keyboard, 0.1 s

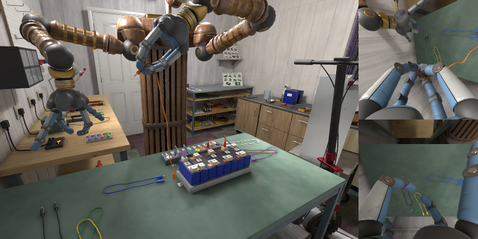R -402 280 621, 0 100 1, 95 0 -31, 24, tips 0 -22 163, 146 0 158, 0 22 163, -145 0 158. L -110 23 564, -67 71 -21, 26 50 83, 7, tips 0 13 179, 13 0 179, 0 -14 179, -13 0 179. Base. Camera 529, 0 33 94, 100 -1 0

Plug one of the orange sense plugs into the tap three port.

L> a6 s7 x7
